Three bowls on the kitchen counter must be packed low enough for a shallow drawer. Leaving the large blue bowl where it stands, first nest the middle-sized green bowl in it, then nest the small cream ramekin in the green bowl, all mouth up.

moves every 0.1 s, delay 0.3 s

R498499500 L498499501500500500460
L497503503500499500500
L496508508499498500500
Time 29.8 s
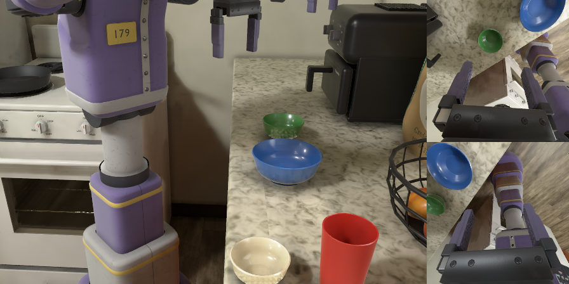C525 R509541421500600500425500434068e459505397 L559530481500600500425500433068e522486524

L496516518498495501500
R497500501 L495526527497493502500
L494534532496492503500e489517523
L493537534496491503500e484505518
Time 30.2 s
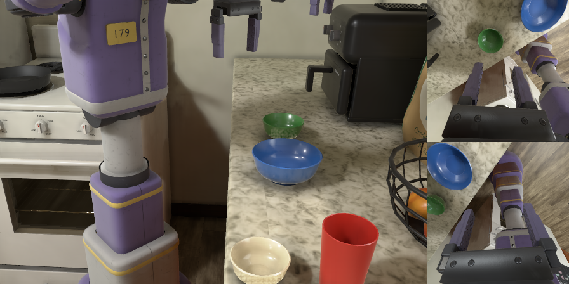C525 R509541421499600500425500434068e459505397 L559533483500600499427499431034e522487526

L492537535496490503500
L493537536497490503500
L494538535497490502500
L494540532496490502500
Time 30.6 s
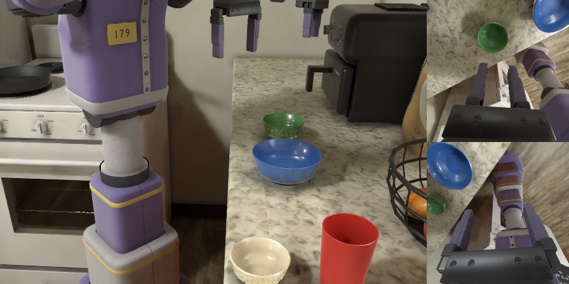C525 R509541421499600500425500434068e459505397 L557549497496600491437491423028e517494536

L493543529496490503500
L493545524496490503500
L494546516496489503500
L494545508496489503500
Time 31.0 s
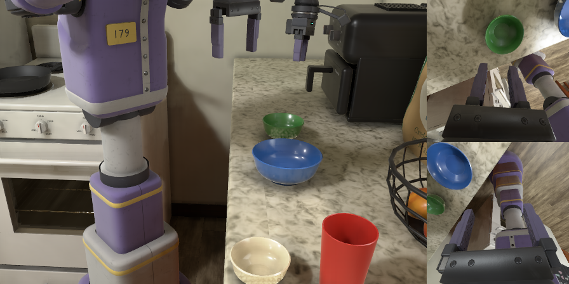C525 R509541421499600500425500434068e459505397 L555567512493598484450482415028e512495541

L495537502497491502500
L496524499498494501500
L497512498499496501500
hold
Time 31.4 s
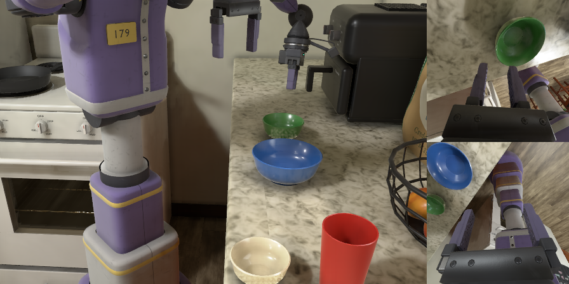C525 R509541421499600500425500434068e459505397 L553588517491597475465474410028e515504541

hold
hold
hold
L498499500
L497499500
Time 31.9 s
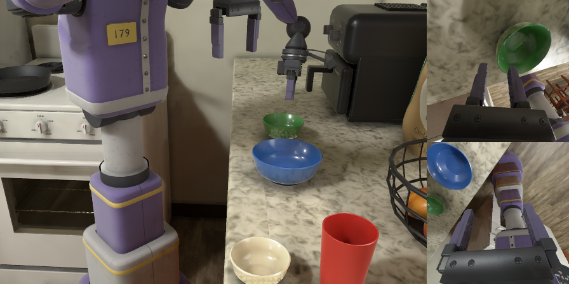C525 R509541421499600500425500434068e459505397 L553593517491596474470472409028e518507540

hold
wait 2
L497504499
L496510497
L495518494
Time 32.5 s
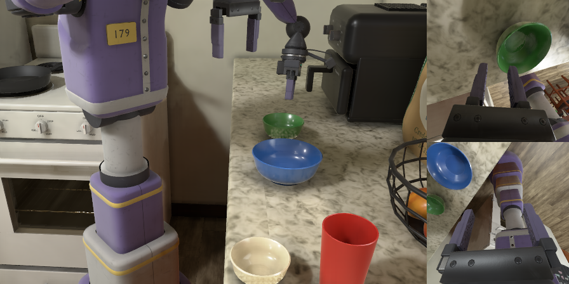C525 R509541421499600500425500434068e459505397 L552593517491596474470472409028e518507540

L495524493
L496521494
L496513496500500499472
L497506498
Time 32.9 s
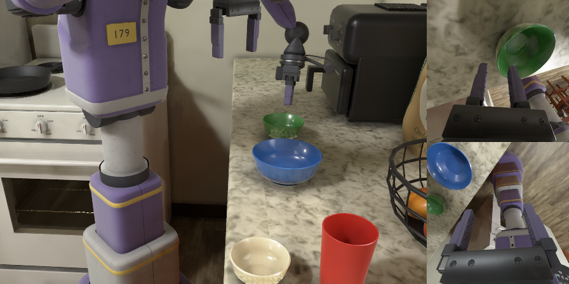C525 R509541421499600500425500434068e459505397 L551598515491596474470472409028e520510539

L497502499
hold
L498500500
hold
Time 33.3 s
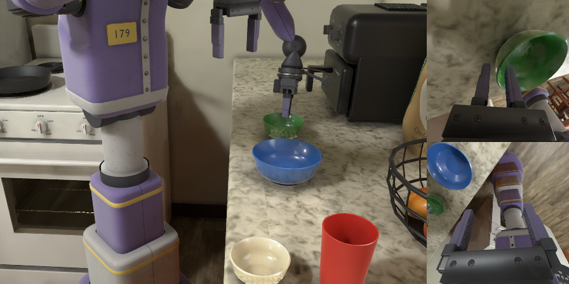C525 R509541421499600500425500434068e459505397 L550605513491596474470472409012e522514537

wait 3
L498492498500501500500
L498483494
R498499500 L497471486500502500500
L495461477500504500500
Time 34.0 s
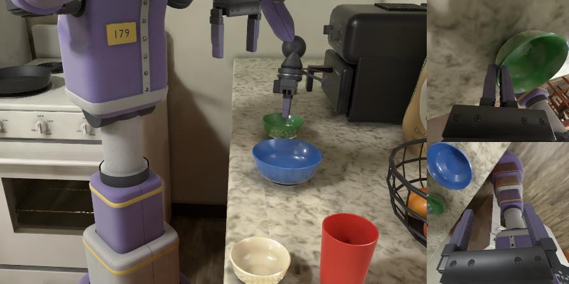C525 R509541421499600500425500434068e459505397 L550605513492596473470472409005e522514537

L494463466500505500500
L494471456499505500500
L494482449499504500500
L494491446499504501500
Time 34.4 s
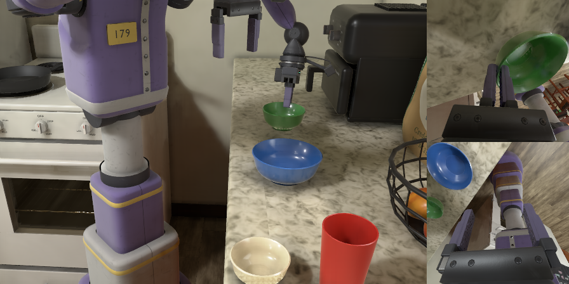C525 R509541421499600500425499434068e459505397 L550593507491596475466473410005e519507539

L494497445499504501500
L493500445499504500500
L493500447499503499500
L493500451499503500500
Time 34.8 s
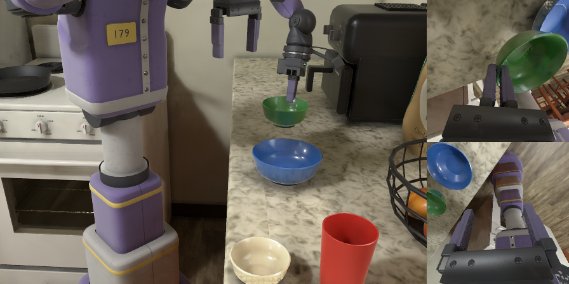C525 R509541421499600500425499434068e459505397 L548585486489596476460473412005e523510536

L494500464499503500500
L495500478
L497499489
hold
